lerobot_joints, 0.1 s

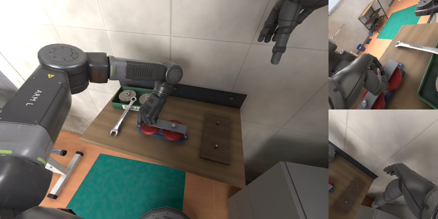R joints 116 36 -74 99 -99 101 -120, 473 -160 1264, 0 0 -100, 100 0 0, 96, tips 15 -12 123, 21 106 124, 4 106 125, -13 107 122, -28 104 102. L joints 96 23 -110 80 113 -106 -156, 427 156 943, -1 1 -100, 86 -51 -1, 5, tips 18 -32 106, 18 -60 107, 6 -45 62, -10 -43 55, -22 -42 51. Torso joints 322. Base. Head 14 46. Camera 82 -3 1416, 66 18 -73, 24 -97 -2
{"right_j1.pos": 115.7, "right_j2.pos": 36.4, "right_j3.pos": -73.8, "right_j4.pos": 99.2, "right_j5.pos": -99.2, "right_j6.pos": 100.6, "right_j7.pos": -120.0, "right_grip.pos": 100, "right_thumb_x.pos": 14.9, "right_thumb_y.pos": -12.0, "right_thumb_z.pos": 123.1, "right_index_x.pos": 21.1, "right_index_y.pos": 105.7, "right_index_z.pos": 124.2, "right_middle_x.pos": 3.9, "right_middle_y.pos": 106.3, "right_middle_z.pos": 125.3, "right_ring_x.pos": -12.5, "right_ring_y.pos": 106.7, "right_ring_z.pos": 121.6, "right_little_x.pos": -28.2, "right_little_y.pos": 104.4, "right_little_z.pos": 102.2, "left_j1.pos": 96.1, "left_j2.pos": 22.6, "left_j3.pos": -110.5, "left_j4.pos": 79.6, "left_j5.pos": 113.5, "left_j6.pos": -106.3, "left_j7.pos": -156.0, "left_grip.pos": 6, "left_thumb_x.pos": 18.0, "left_thumb_y.pos": -32.3, "left_thumb_z.pos": 106.4, "left_index_x.pos": 18.2, "left_index_y.pos": -59.9, "left_index_z.pos": 106.9, "left_middle_x.pos": 6.2, "left_middle_y.pos": -45.2, "left_middle_z.pos": 62.4, "left_ring_x.pos": -9.9, "left_ring_y.pos": -43.3, "left_ring_z.pos": 55.5, "left_little_x.pos": -21.7, "left_little_y.pos": -41.6, "left_little_z.pos": 50.6, "t1.pos": 322.4, "forward.pos": 0.0, "left.pos": 0.0, "turn_left.pos": 0.0, "pan.pos": 14.0, "tilt.pos": 45.9}

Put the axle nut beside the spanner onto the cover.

{"right_j1.pos": 115.7, "right_j2.pos": 36.4, "right_j3.pos": -73.8, "right_j4.pos": 99.2, "right_j5.pos": -99.2, "right_j6.pos": 100.6, "right_j7.pos": -120.0, "right_grip.pos": 100, "right_thumb_x.pos": 14.9, "right_thumb_y.pos": -12.0, "right_thumb_z.pos": 123.1, "right_index_x.pos": 21.1, "right_index_y.pos": 105.6, "right_index_z.pos": 124.2, "right_middle_x.pos": 3.9, "right_middle_y.pos": 106.3, "right_middle_z.pos": 125.3, "right_ring_x.pos": -12.6, "right_ring_y.pos": 106.7, "right_ring_z.pos": 121.6, "right_little_x.pos": -28.2, "right_little_y.pos": 104.3, "right_little_z.pos": 102.2, "left_j1.pos": 96.1, "left_j2.pos": 23.0, "left_j3.pos": -110.3, "left_j4.pos": 79.9, "left_j5.pos": 113.4, "left_j6.pos": -105.8, "left_j7.pos": -155.7, "left_grip.pos": 0, "left_thumb_x.pos": 18.0, "left_thumb_y.pos": -33.3, "left_thumb_z.pos": 105.4, "left_index_x.pos": 18.2, "left_index_y.pos": -57.9, "left_index_z.pos": 105.9, "left_middle_x.pos": 6.2, "left_middle_y.pos": -44.4, "left_middle_z.pos": 62.9, "left_ring_x.pos": -10.1, "left_ring_y.pos": -43.6, "left_ring_z.pos": 55.3, "left_little_x.pos": -21.3, "left_little_y.pos": -41.6, "left_little_z.pos": 50.6, "t1.pos": 322.4, "forward.pos": 0.0, "left.pos": 0.0, "turn_left.pos": 0.0, "pan.pos": 14.0, "tilt.pos": 45.9}
